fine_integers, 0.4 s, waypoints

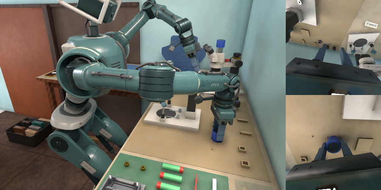R 540 -206 27, 0 0 -100, -4 100 0, 43. L 494 107 192, 40 -9 -91, 22 98 0, 44. Base. Camera 325 -852 472, -9 91 -41, 100 10 -1
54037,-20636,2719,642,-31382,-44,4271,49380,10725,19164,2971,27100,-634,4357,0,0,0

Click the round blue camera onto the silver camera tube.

53446,-20093,8678,637,-31386,-56,3274,49378,10723,19164,2972,27100,-634,4357,20,5,2
